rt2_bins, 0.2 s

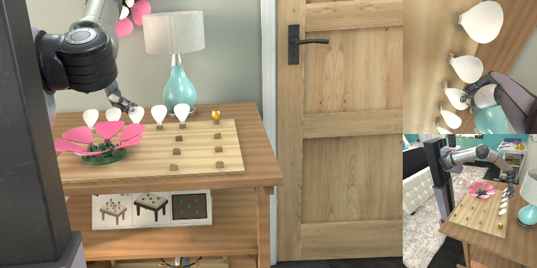R 608 -157 872, -31 -77 -55, 72 19 -67, 0, tips 13 32 105, 18 45 106, 3 45 105, -11 41 103. Base. Camera -649 -340 1237, 94 -3 -35, -6 -100 -7

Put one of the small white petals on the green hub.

0 128 128 128 128 128 128 255 128 130 127 128 127 128 128 128 128 128 127 128 128 128 128
